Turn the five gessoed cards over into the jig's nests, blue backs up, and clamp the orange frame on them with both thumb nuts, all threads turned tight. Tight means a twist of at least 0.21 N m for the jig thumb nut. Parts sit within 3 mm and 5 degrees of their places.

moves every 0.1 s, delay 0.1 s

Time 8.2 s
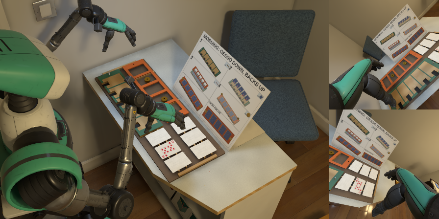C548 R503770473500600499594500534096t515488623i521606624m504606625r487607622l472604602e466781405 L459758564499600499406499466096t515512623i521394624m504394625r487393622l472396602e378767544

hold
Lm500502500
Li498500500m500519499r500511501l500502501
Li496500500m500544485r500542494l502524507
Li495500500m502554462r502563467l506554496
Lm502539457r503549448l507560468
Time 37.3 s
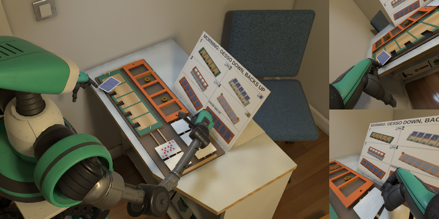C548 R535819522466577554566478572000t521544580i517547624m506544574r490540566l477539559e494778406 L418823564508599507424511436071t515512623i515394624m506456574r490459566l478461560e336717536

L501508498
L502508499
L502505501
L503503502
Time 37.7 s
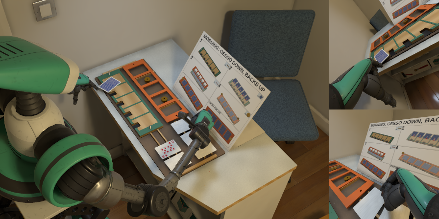C548 R535819522466577554566478572000t521544580i517547624m506544574r490540566l477539559e494778406 L419827563508599507424511436071t515512623i515394624m506456574r490459566l478461560e337719536

L504500504
L504500506
L503499508
L503500508
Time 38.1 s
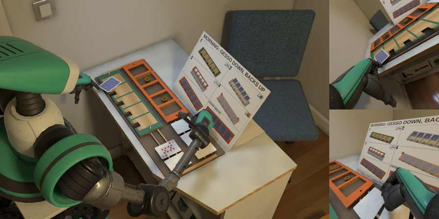C548 R535819522466577554566478572000t521544580i517547624m506544574r490540566l477539559e494778406 L420827565508599507423511436071t515512623i515394624m506456574r490459566l478461560e338721537

L503499507
L503499507
L502499506
L502500504
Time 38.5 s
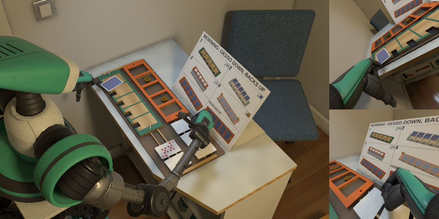C548 R535819522466577554566478572000t521544580i517547624m506544574r490540566l477539559e494778406 L421827568508599507424511436071t515512623i515394624m506456574r490459566l478461560e338722537

hold
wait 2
L500500501
L501500503
L503500504
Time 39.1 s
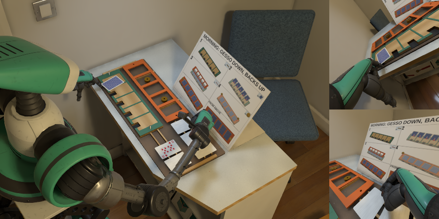C548 R535819522466577554566478572000t521544580i517547624m506544574r490540566l477539559e494778406 L421827569508599507424511436071t515512623i515394624m506456574r490459566l478461560e338723537

L504499504
L505499504
L505500504
L504500503
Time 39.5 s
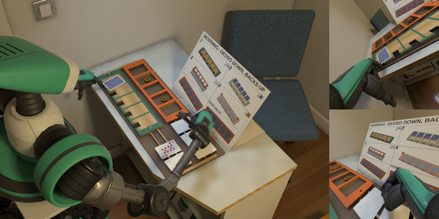C548 R535819522466577554566478572000t521544580i517547624m506544574r490540566l477539559e494778406 L423827570508599507424511436071t515512623i515394624m506456574r490459566l478461560e339724537

L502500501
L501500501
hold
hold
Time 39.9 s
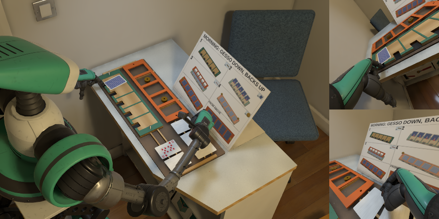C548 R535819522466577554566478572000t521544580i517547624m506544574r490540566l477539559e494778406 L424827571508599507424510436071t515512623i515394624m506456574r490459566l478461560e339725538

hold
L499498498
L498497497
L498493497500501499500
L500490498501501498500
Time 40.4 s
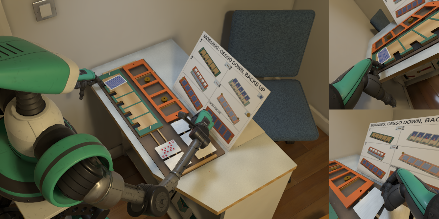C548 R535819522466577554566478572000t521544580i517547624m506544574r490540566l477539559e494778406 L424827571508599507424511436071t515512623i515394624m506456574r490459566l478461560e339724538

L507490500502500497500
L514493501502500497500
L520499501503500497500
L520504500503500496500
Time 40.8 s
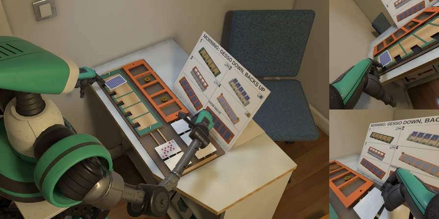C548 R535819522466577554566478572000t521544580i517547624m506544574r490540566l477539559e494778406 L426823571511599509424514437071t515512623i515394624m506456574r490459566l478461560e339723537

L515507499503500496500
L508507500
L502506500501500499500
L500504500
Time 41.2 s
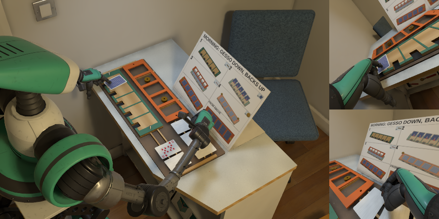C548 R535820522466577554566478572000t521544580i517547624m506544574r490540566l477539559e494778406 L433825571516598512424520438071t515512623i515394624m506456574r490459566l478461560e341729538

hold
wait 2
L500500500
hold
L499501502
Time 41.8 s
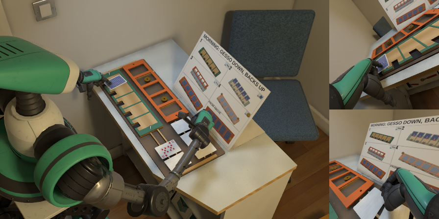C548 R535819522466577554566478572000t521544580i517547624m506544574r490540566l477539559e494778406 L433826571516598513424520438072t515512623i515394624m506456574r490459566l478461560e341730538

L498501503
L497500505
L496500507
L495500508i499501500
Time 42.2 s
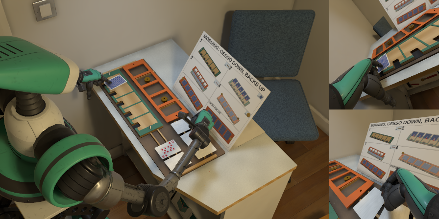C548 R535819522466577554566478572000t521544580i517547624m506544574r490540566l477539559e494778406 L432827572516598513424521438072t515512623i516394624m506456574r490459566l478461560e341730538

L495500508
L496500506
L497500505
hold
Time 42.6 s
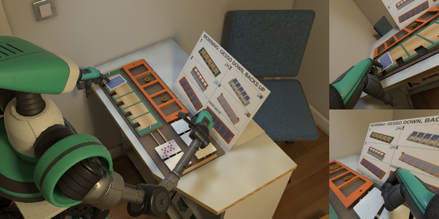C548 R535819522466577554566478572000t521544580i517547624m506544574r490540566l477539559e494778406 L430827575516598513424520438072t515512623i515394623m506456574r490459566l478461560e341729538

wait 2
Li500501500
Li500502500
Li500503501
Li501504501
Li501505502
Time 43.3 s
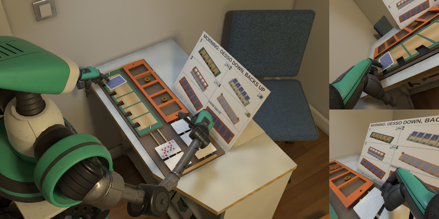C548 R535819522466577554566478572000t521544580i517547624m506544574r490540566l477539559e494778406 L430827576516598513424520438071t515512623i515395623m506456574r490459566l478461560e341729538

Li501506502
Li500506502
Li500506502
Li500506502
hold
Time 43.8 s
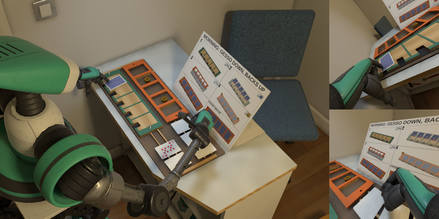C548 R535819522466577554566478572000t521544580i517547624m506544574r490540566l477539559e494778406 L430826576516598513424521438069t515512623i515399625m506456574r490459566l478461560e341729538

hold
L499502500i500504501
L500503500i500503500
L501503500i500502500
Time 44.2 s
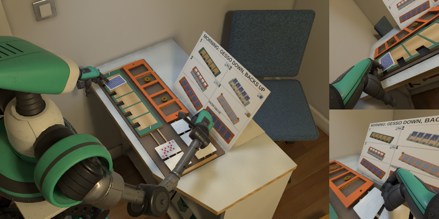C548 R535819522466577554566478572000t521544580i517547624m506544574r490540566l477539559e494778406 L430826576516598513425521438069t515512623i515400626m506456574r490459566l478461560e341729538

L502502501i501501500
hold
Li501502501
hold
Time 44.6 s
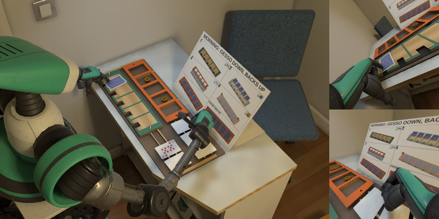C548 R535819522466577554566478572000t521544580i517547624m506544574r490540566l477539559e494778406 L431826576516598513425521438069t515512623i515400625m506456574r490459566l478461560e341730538

Li501503501
hold
Li501502500
hold
Li500501500
Li500502501
Li500503501
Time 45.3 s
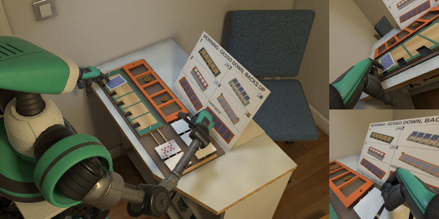C548 R535819522466577554566478572000t521544580i517547624m506544574r490540566l477539559e494778406 L431826576516598513425521438068t515512623i515400625m506456574r490459566l478461560e341730538

hold
Li501504501
Li501505501
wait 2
Li501505502
hold
Li500503501
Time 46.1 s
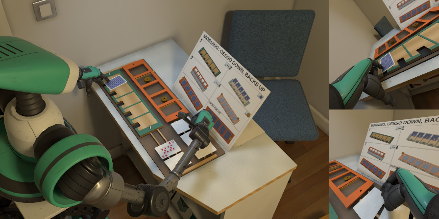C548 R535819522466577554566478572000t521544580i517547624m506544574r490540566l477539559e494778406 L431826576517598513425521438068t515512623i516402626m506456574r490459566l478461560e341730538

Li500502500
Li500500499
Li501498499
Li501496499
Li501494498
Li500493498
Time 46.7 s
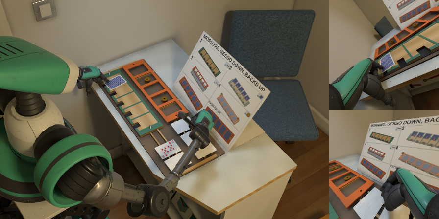C548 R535819522466577554566478572000t521544580i517547624m506544574r490540566l477539559e494778406 L431826576517598514425521438068t515512623i515402626m506456574r490459566l478461560e341730538

L499502498i500493497
L498501497i500493497
L496498496499500502500
L493494494498500503500i501495498
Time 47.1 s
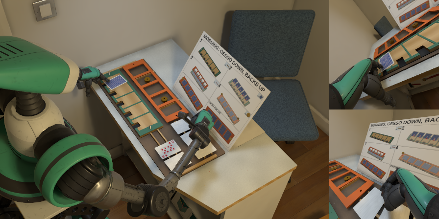C548 R535819522466577554566478572000t521544580i517547624m506544574r490540566l477539559e494778406 L430826575516598513424521438070t515512623i515397624m506456574r490459566l478461560e341729538

L489492493497500504500
L485494490497500504500i500497499
L485498491497500504500i499498499
L488503493496500504500
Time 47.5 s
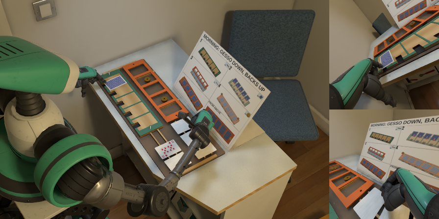C548 R535819522466577554566478572000t521544580i517547624m506544574r490540566l477539559e494778406 L425824572511599510424515437071t515512623i516396624m506456574r490459566l478461560e339725538

L494507496497500503500
L497509498
L500508500
L503505502
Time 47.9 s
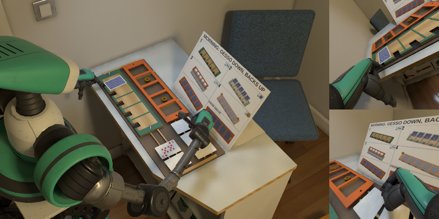C548 R535819522466577554566478572000t521544580i517547624m506544574r490540566l477539559e494778406 L423827571508599506423510437070t515512623i515398625m506456574r490459566l478461560e339724538

L504502502
L504500502
Li501495498
Li501493498
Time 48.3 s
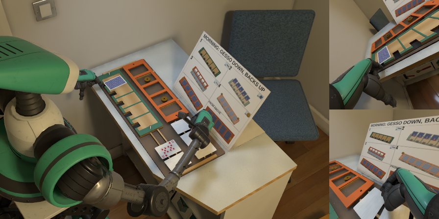C548 R535819522466577554566478572000t521544580i517547624m506544574r490540566l477539559e494778406 L424828571508599507423510437069t515512623i515400625m506456574r490459566l478461560e339726538

L500499500i501492497
L499499498i500492497
L498496497i500497499
L498491497500500499500i500499500
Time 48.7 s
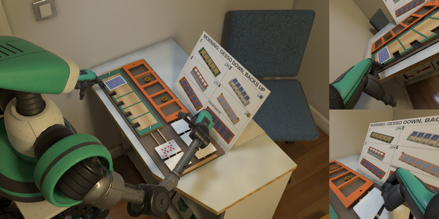C548 R535820522466577554566478572000t521544580i517547624m506544574r490540566l477539559e494778406 L424828571508599506423510437072t515512623i515394624m506456574r490459566l478461560e339725538

L502489499502500498500
L509491500503500497500
L516496500503500497500i500501500
L521501501503500496500
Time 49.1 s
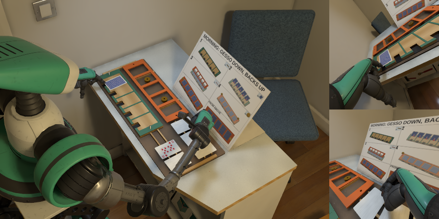C548 R535819522466577554566478572000t521544580i517547624m506544574r490540566l477539559e494778406 L426824571511599509424514437072t515512623i516394624m506456574r490459566l478461560e339723538

L519506500503500496500
L512508500502500497500
L505507500501500498500
L501505500
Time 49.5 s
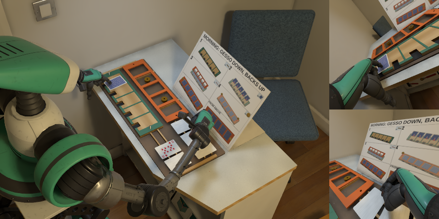C548 R535820522466577554566478572000t521544580i517547624m506544574r490540566l477539559e494778406 L433826571515598512424519438071t515512623i516395624m506456574r490459566l478461560e341729538

L500503500
L500502500i500501501
Li500502501
Li500501501
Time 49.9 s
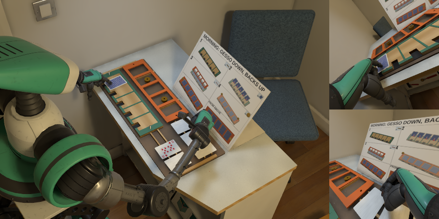C548 R535819522466577554566478572000t521544580i517547624m506544574r490540566l477539559e494778406 L433827571516598513425521438072t515512623i515394623m506456574r490459566l478461560e341731538

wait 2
Li500501500
L499501501
L498501503
L496502505
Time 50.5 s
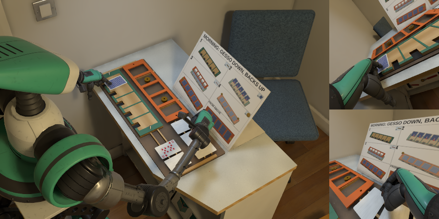C548 R535819522466577554566478572000t521544580i517547624m506544574r490540566l477539559e494778406 L433827571516598513425521438071t515512623i515396624m506456574r490459566l478461560e341731539

L495502506i500498499
L495502507
L495502507i499497499
L495502507
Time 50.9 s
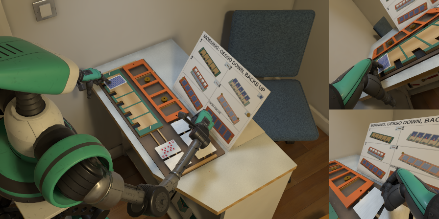C548 R535819522466577554566478572000t521544580i517547624m506544574r490540566l477539559e494778406 L432827574516598513424521438070t515512623i516396624m506456574r490459566l478461560e341730538

L495502506i499497499
L496501505
hold
L499501501i499502501
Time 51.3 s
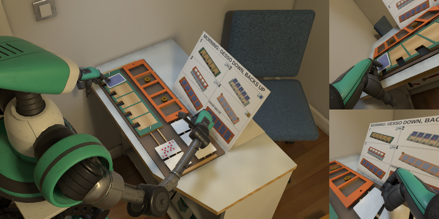C548 R535819522466577554566478572000t521544580i517547624m506544574r490540566l477539559e494778406 L430827576516598513424521438073t515512623i515392623m506456574r490459566l478461560e341730538

hold
Li499503501
hold
L499501499i499503501
L499501498i499504501
L498501496
L497501495
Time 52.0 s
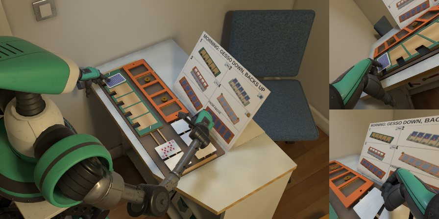C548 R535819522466577554566478572000t521544580i517547624m506544574r490540566l477539559e494778406 L430827576516598513425521438073t515512623i515392623m506456574r490459566l478461560e341730538

L497501496i501504502
hold
Li501505502
hold
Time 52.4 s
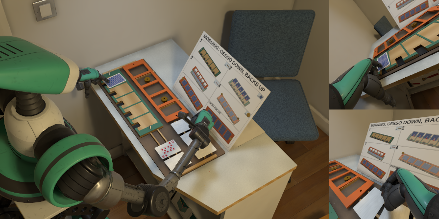C548 R535819522466577554566478572000t521544580i517547624m506544574r490540566l477539559e494778406 L430827574516598513425521438072t515512623i514393623m506456574r490459566l478461560e341729538

Li501505502
L499501499
L500497499500500501500
L500494498i501504501
L503492492
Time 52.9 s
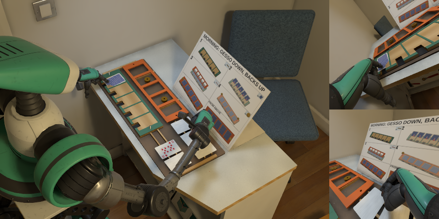C548 R535819522466577554566478572000t521544580i517547624m506544574r490540566l477539559e494778406 L429827574516598513425521437071t515512623i515395624m506456574r490459566l478461560e340729538

L506493486i500499500
L509496480i500495498
L509500479i500493498
L507503482
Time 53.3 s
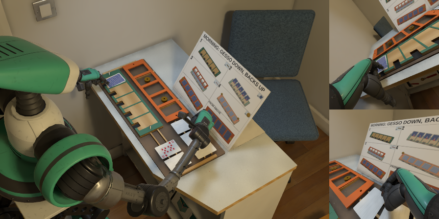C548 R535819522466577554566478572000t521544580i517547624m506544574r490540566l477539559e494778406 L431824570515598513425520437069t515512623i516400625m506456574r490459566l478461560e340727538

L504505489
L502505496
L501505499
hold
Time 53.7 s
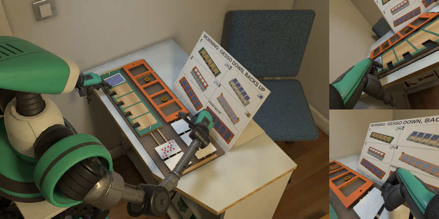C548 R535819522466577554566478572000t521544580i517547624m506544574r490540566l477539559e494778406 L434826565515598513425520437071t515512623i516394624m506456574r490459566l478461560e341730538

L499501501
L498500502
L498500503
L498500504
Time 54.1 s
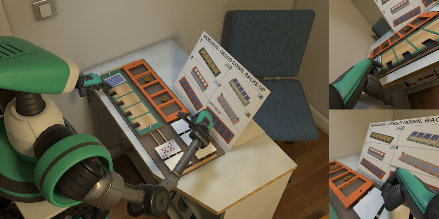C548 R535819522466577554566478572000t521544580i517547624m506544574r490540566l477539559e494778406 L433826565516598513425520438072t515512623i516394624m506456574r490459566l478461560e341730538

L497500504i499501500
L498500503
L498500502
hold
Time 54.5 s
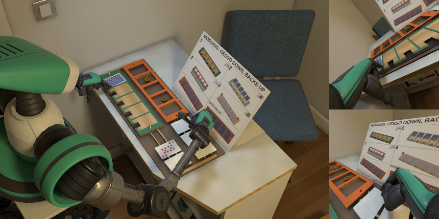C548 R535819522466577554566478572000t521544580i517547624m506544574r490540566l477539559e494778406 L433826566516598513425520438071t515512623i515395624m506456574r490459566l478461560e341730538

Li500497499
hold
Li500496499
hold
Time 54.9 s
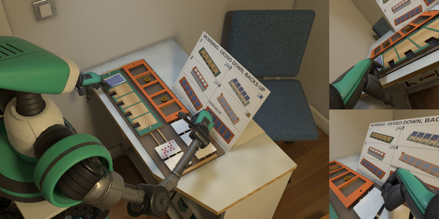C548 R535819522466577554566478572000t521544580i517547624m506544574r490540566l477539559e494778406 L432826567515598513425520438071t515512623i515395624m506456574r490459566l478461560e341730538

L500500501i501500500
L499499503
L498500504
L498501503
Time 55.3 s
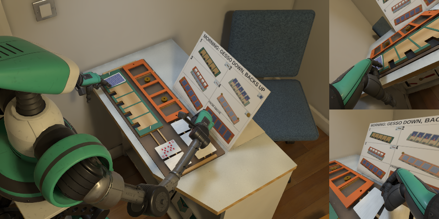C548 R535819522466577554566478572000t521544580i517547624m506544574r490540566l477539559e494778406 L432826567515598513425520438072t515512623i515394624m506456574r490459566l478461560e341730538

L499502501
L500502501
L499502501i499501500
L498502502
